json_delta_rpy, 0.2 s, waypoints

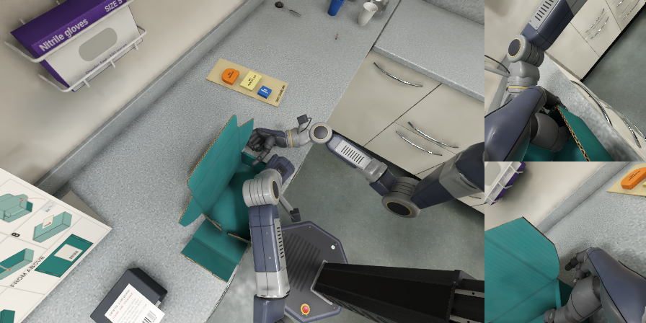R 537 -84 66, 26 92 -28, 92 -33 -21, 53, tips 19 -2 124, 15 90 126, 6 43 74, -10 41 66, -21 39 60. L 415 -85 32, 13 -13 -98, 20 98 -10, 2, tips 18 -40 121, 20 -59 124, 7 -56 124, -12 -52 120, -27 -57 110. Base. Camera 410 200 694, 18 -37 -91, -83 -55 6

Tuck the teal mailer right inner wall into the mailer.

{"right": {"position": {"x": -1.0, "y": 3.6, "z": -20.4}, "rotation": {"roll": -0.3, "pitch": 0.0, "yaw": 0.2}, "grip": 0.42, "thumb": {"thumb_x": -8.0, "thumb_y": 4.0, "thumb_z": 0.0}, "index": {"index_x": 0.0, "index_y": 0.2, "index_z": 0.0}, "middle": {"middle_x": 0.0, "middle_y": 0.0, "middle_z": 0.1}, "little": {"little_x": 0.3, "little_y": 0.0, "little_z": 0.2}}, "left": {"position": {"x": 0.5, "y": -0.2, "z": -7.3}, "rotation": {"roll": 0.1, "pitch": 0.1, "yaw": 0.1}, "grip": 0.00, "thumb": {"thumb_x": 0.2, "thumb_y": -29.2, "thumb_z": -16.0}, "index": {"index_x": 0.3, "index_y": 21.2, "index_z": -10.2}, "middle": {"middle_x": -1.9, "middle_y": 16.6, "middle_z": -8.9}, "ring": {"ring_x": 0.4, "ring_y": 2.8, "ring_z": -1.3}, "little": {"little_x": -0.1, "little_y": 0.1, "little_z": 0.0}}}
